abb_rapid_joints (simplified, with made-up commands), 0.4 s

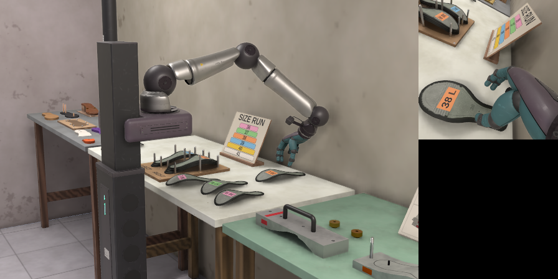R joints 6 77 -31 61 -115 -86 50, 559 -84 63, -23 7 -97, 12 99 5, 58, tips 15 10 125, 24 83 125, 6 84 125, -10 40 66, -21 40 59. Torso joints 781. Base. Camera -782 -1775 601, 50 84 -21, 86 -51 0
MoveAbsJ [5.9,76.9,-30.6,61.4,-115.4,-86.2,50.2], v10, fine, tool0;
g_MoveTo 58.3;
Set_thumb [15.4,10.2,124.7];
Set_index [24.1,83.3,125.0];
Set_middle [6.0,83.6,125.0];
Set_ring [-9.6,40.3,66.0];
Set_little [-21.0,39.6,59.2];
Set_torso [781.4];
Set_base [0.0,0.0,0.0];

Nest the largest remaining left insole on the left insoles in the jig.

MoveAbsJ [8.0,81.4,-30.9,53.8,-117.6,-89.4,49.4], v80, fine, tool0;
g_MoveTo 58.1;
Set_thumb [15.5,9.7,124.7];
Set_middle [6.0,83.8,125.0];
Set_ring [-9.7,40.3,66.1];
Set_little [-20.8,39.6,59.2];
